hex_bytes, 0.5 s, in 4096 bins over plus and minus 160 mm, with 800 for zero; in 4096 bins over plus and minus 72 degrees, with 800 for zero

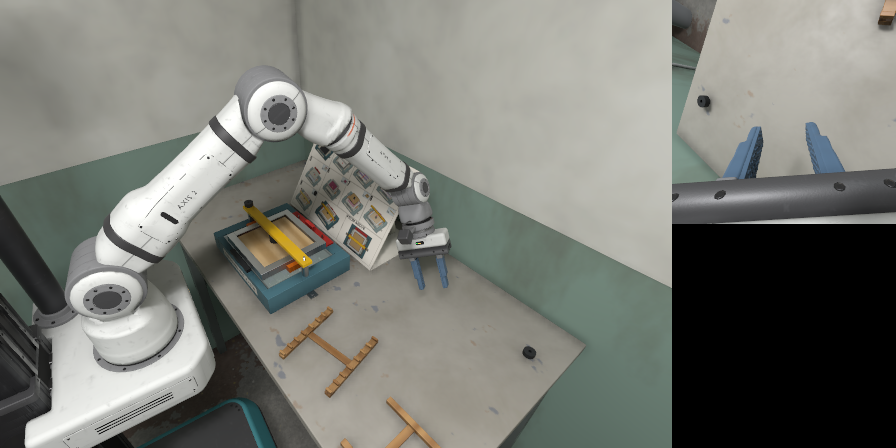R 217 633 599, 27 86 -43, -87 41 28, 44. Base. Camera 735, -1 61 79, 100 1 0

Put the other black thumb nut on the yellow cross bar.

8155DE99384B8376359A4800800800
